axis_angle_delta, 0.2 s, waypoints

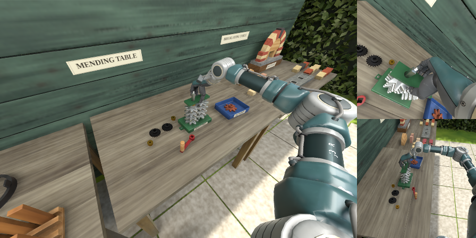R 637 -357 180, 2 2 -100, 98 22 2, 41, tips 15 18 124, 21 73 126, 4 74 125, -12 74 121, -27 69 109. Base. Head -23 42. Camera 130 -37 571, 68 -28 -68, -39 -92 0

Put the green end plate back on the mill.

position: 0.1 0.0 0.0; gripper: 2.7; thumb: 0.0 0.4 0.0; index: 0.0 -0.2 0.0; middle: 0.0 -0.1 0.0; ring: 0.0 0.0 0.0; little: 0.0 0.0 0.0
base: 0.0 0.0 0.0
